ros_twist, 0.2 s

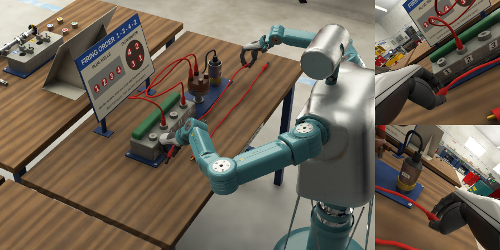R 607 -437 875, 10 12 -99, 98 -19 8, 12, tips 15 33 124, 24 60 125, 6 60 125. L 600 275 874, 10 -12 -99, -98 -19 -8, 11, tips 15 -34 124, 24 -60 125, 7 -60 125. Base. Camera -290 1657 2339, 39 -67 -63, -87 -50 -1

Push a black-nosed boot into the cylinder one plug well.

right_twist: {linear: {x: -0.009, y: 0.097, z: 0.124}, angular: {x: 0.69, y: -0.34, z: -0.57}}
right_gripper: {position: 0.000}
right_thumb: {thumb_x: 0.000, thumb_y: 0.000, thumb_z: 0.000}
right_index: {index_x: 0.000, index_y: 0.000, index_z: 0.000}
right_middle: {middle_x: 0.000, middle_y: 0.000, middle_z: 0.000}
left_twist: {linear: {x: -0.009, y: 0.057, z: 0.128}, angular: {x: -0.71, y: -0.34, z: 0.56}}
left_gripper: {position: 0.000}
left_thumb: {thumb_x: 0.000, thumb_y: 0.000, thumb_z: 0.000}
left_index: {index_x: 0.000, index_y: 0.000, index_z: 0.000}
left_middle: {middle_x: 0.000, middle_y: 0.000, middle_z: 0.000}
cmd_vel: {linear: {x: 0.000, y: 0.000}, angular: {z: 0.00}}
